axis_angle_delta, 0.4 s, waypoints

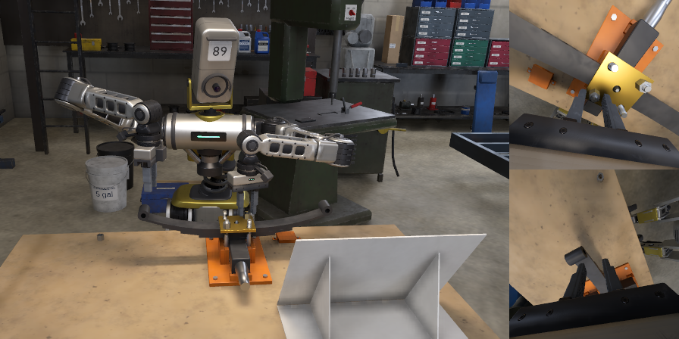R 393 -146 224, 0 0 -100, -99 16 0, 30. L 373 129 142, 0 0 -100, 40 -92 0, 30. Base. Camera 1661 92 720, -94 4 -33, 3 100 3

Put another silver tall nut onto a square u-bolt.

right position: -0.7 -10.2 -2.3
left position: 1.7 1.5 7.3; rotation: 0.00 -0.01 1.00 9.9
base: 0.0 0.0 0.0
